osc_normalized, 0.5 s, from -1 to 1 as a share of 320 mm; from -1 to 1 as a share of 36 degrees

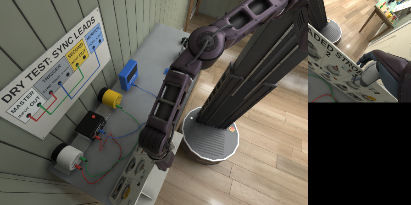R 510 -411 1042, -8 -41 -91, 16 90 -41, 36, tips 12 15 104, 20 64 105, 5 64 105, -8 34 56, -18 33 50. Base. Camera 643 -415 1644, -48 -9 -87, -27 96 5

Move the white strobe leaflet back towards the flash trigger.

[0.000, -0.001, -0.005, 0.000, 0.000, 0.000, 0.30, 0.003, 0.016, 0.000, 0.000, -0.015, 0.000, 0.000, -0.016, 0.001, 0.000, 0.000, 0.000, 0.000, 0.000, 0.000, 0.000, 0.000, 0.000]
